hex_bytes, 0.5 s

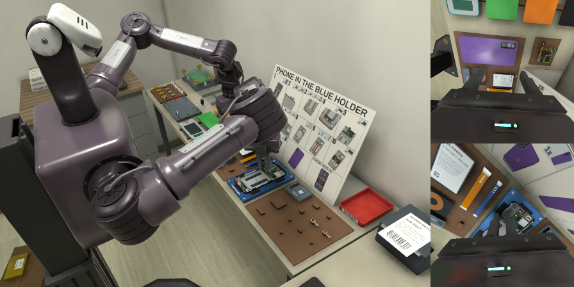R 86 689 807, 2 100 0, 95 -2 -30, 13. L 1 625 983, 0 100 0, 89 0 46, 81. Base. Camera 723, -7 58 81, 99 11 0

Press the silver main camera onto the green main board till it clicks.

8108126CB80C7FD800E1C80381780E8067FC800438800800800
